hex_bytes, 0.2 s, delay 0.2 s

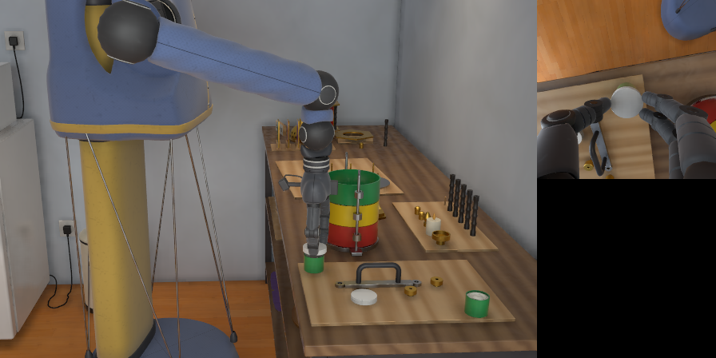R 111 598 1468, 1 100 1, 18 -1 98, 48, tips 0 -37 177, 15 34 178, -15 33 179. Base. Camera 677, 0 29 96, 100 0 0

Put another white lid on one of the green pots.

7FF80184A800800800C87800800800800800800800800800800800800
